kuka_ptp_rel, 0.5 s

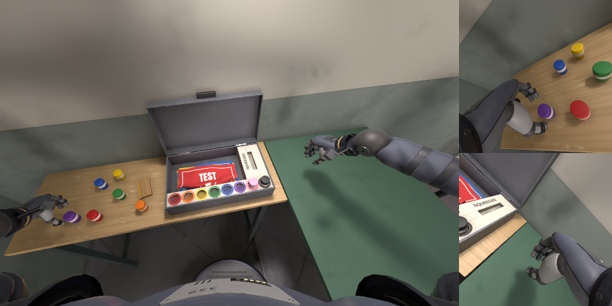R joints 55 73 -72 110 61 -43 23, 511 -318 148, 0 0 -100, 93 36 0, 20, tips 15 29 124, 21 65 125, 4 64 125, -13 65 121, -28 66 109. L joints 52 103 -102 106 17 -22 94, 326 590 74, 0 0 -100, -87 -49 -1, 54, tips 15 -12 125, 24 -81 125, 6 -81 126, -10 -40 66, -21 -39 60. Torso joints 811. Base. Head 0 52. Camera 125 0 676, 62 0 -79, 0 -100 0

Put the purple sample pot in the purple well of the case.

R: PTP_REL {A1 -0.02, A2 0.05, A3 0.00, A4 0.03, A5 0.00, A6 0.04, A7 0.00}
R: GRIP(20.6)
L: PTP_REL {A1 3.20, A2 -3.65, A3 -6.68, A4 -3.03, A5 -9.43, A6 0.06, A7 9.60}
L: GRIP(54.2)
